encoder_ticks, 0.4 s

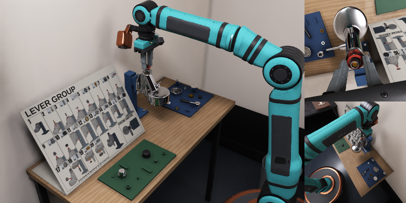R joints -26 5 80 0 95 5, 636 277 300, 0 0 -100, -35 94 0, 30. Base. Camera -399 919 906, 70 -45 -55, -55 -84 -1
1756,2102,2955,2049,3134,2107,30,0,0,2048

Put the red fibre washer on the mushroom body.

1756,2100,2965,2049,3126,2106,0,0,0,2048
